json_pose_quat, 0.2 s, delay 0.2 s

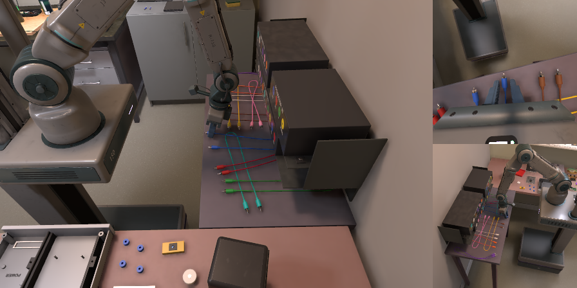R 424 142 816, -24 4 -97, 15 99 1, 23. Base. Camera 476 -540 1427, -4 71 -70, 100 1 -4
{"arm": {"position": [0.424, 0.142, 0.816], "rotation": [0.120, -0.075, -0.990, -0.013], "gripper": 0.023}, "base": [0.000, 0.000, 0.000]}

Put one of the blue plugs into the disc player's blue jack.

{"arm": {"position": [0.423, 0.142, 0.813], "rotation": [0.122, -0.075, -0.990, -0.010], "gripper": 0.000}}
